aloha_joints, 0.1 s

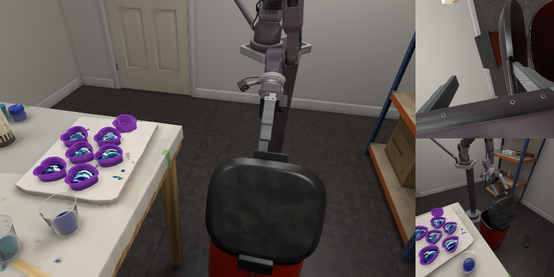R joints -52 53 8 117 19 -47 78, 474 414 914, 58 58 -57, -40 -40 -82, 110. Camera 888 811 1331, -43 -69 -58, -85 53 0
[-0.909, 0.931, 0.146, 2.039, 0.326, -0.828, 1.367, 1.00]

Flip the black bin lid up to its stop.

[-0.902, 0.949, 0.134, 1.894, 0.313, -0.789, 1.348, 1.00]
